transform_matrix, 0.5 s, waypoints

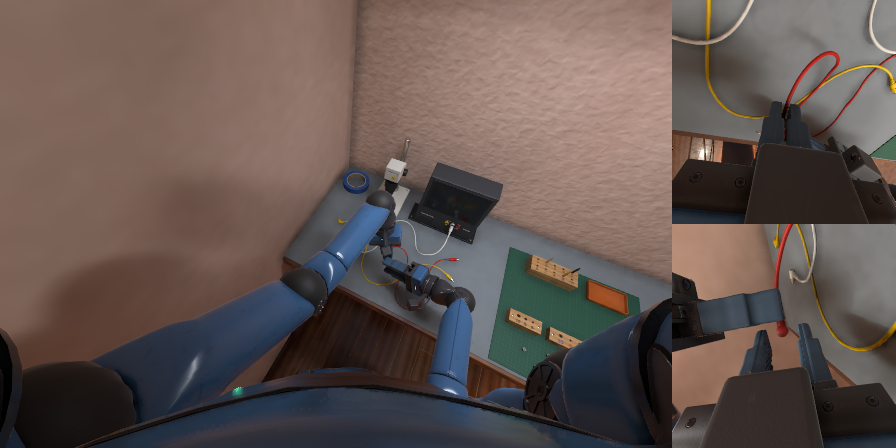R 459 -179 936, 62 72 -29, -19 -23 -96, 30. L 498 -181 937, -17 -22 -96, -21 -94 25, 7. Base. Camera 102 -2 1703, 56 -2 -83, -3 -100 0
right matrix: 0.758 -0.188 0.625 0.459 -0.653 -0.226 0.723 -0.179 0.005 -0.956 -0.294 0.936; gripper: 0.030
left matrix: 0.962 -0.211 -0.175 0.498 -0.247 -0.944 -0.220 -0.181 -0.119 0.254 -0.960 0.937; gripper: 0.007
base: 0.000 0.000 0.000

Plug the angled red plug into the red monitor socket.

right matrix: 0.758 -0.188 0.625 0.458 -0.652 -0.227 0.723 -0.177 0.006 -0.956 -0.294 0.936; gripper: 0.002
left matrix: 0.962 -0.213 -0.168 0.497 -0.247 -0.944 -0.219 -0.182 -0.112 0.252 -0.961 0.938; gripper: 0.000
